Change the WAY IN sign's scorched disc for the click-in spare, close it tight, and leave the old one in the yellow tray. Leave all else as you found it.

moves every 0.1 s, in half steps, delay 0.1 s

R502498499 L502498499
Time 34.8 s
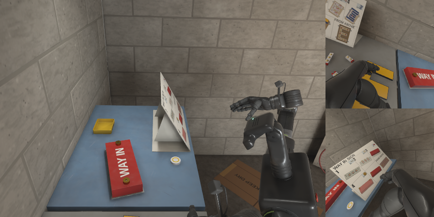C529 R590632482421555473468502595096t515488623i521606624m504606625r487607622l472604602e672647527 L510648357477560577588480542096t515512623i521394624m504394625r487393622l472396602e568667277

R502496499 L502494499
R504488500e509490496 L504488500e508486498
R506478499501500502500e517480494 L504478500501500502500e517470494
R508468498e522468491 L506468499e524456490
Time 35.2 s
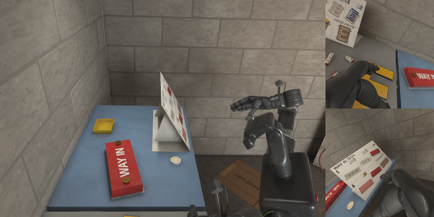C529 R591631482421555473468502595096t515488623i521606624m504606625r487607622l472604602e672647526 L510647357477560577588480542096t515512623i521394624m504394625r487393622l472396602e568667277

R507464497e522460491 L505460497e521450492
R504458498e524452490 L504454498e514446493
R502448499e527444487 L502446499e505446496
R503446501501500502500e527442487 L503446501501500502500e495450498
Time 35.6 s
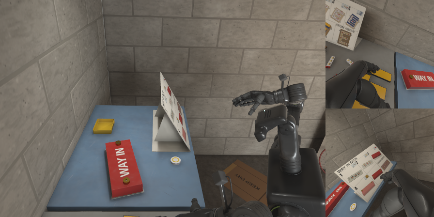C529 R592623481421554473468501595096t515488623i521606624m504606625r487607622l472604602e677639524 L511639356477559577589480542096t515512623i521394624m504394625r487393622l472396602e572658275

R503448501e525444488 L502448499e496452497
R501450502e523442489 L503448501e501448497
R500452500e522442490 L500452500e505446497
R500454500e522442490 L499454503e501450497
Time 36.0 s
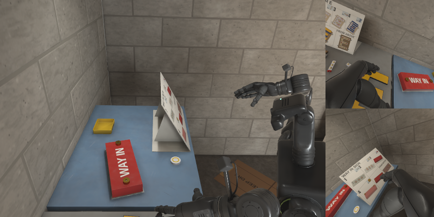C529 R592612481420554473468501595096t515488623i521606624m504606625r487607622l472604602e682628522 L511628356476559577589481542096t515512623i521394624m504394625r487393622l472396602e571648275

R500454500e522442490 L498454501e501450497
R499452503e522442490 L498452501e500450500
R499452503e520440490 L500452500e498452501
R499452503e519440489 L499450503e496452502
